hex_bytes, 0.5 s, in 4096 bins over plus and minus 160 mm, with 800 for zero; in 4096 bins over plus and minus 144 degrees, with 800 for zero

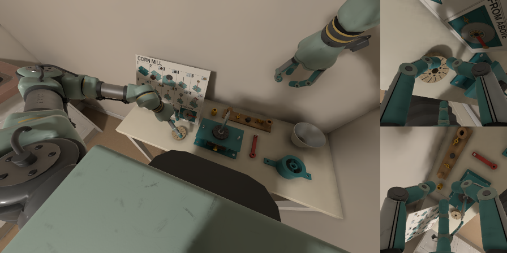R 322 269 358, 7 94 33, -42 33 -84, 30, tips 0 -23 147, 19 12 146, -20 12 146. L -80 565 385, 38 91 14, 56 -35 75, 68, tips 0 14 147, 12 -7 147, -85 -49 137. Base. Camera 640, 0 85 53, 100 0 0

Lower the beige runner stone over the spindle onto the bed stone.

800800800800800800CAD80080080080080080080080080084976C97A80080080082E800800800800800800800800800800800800
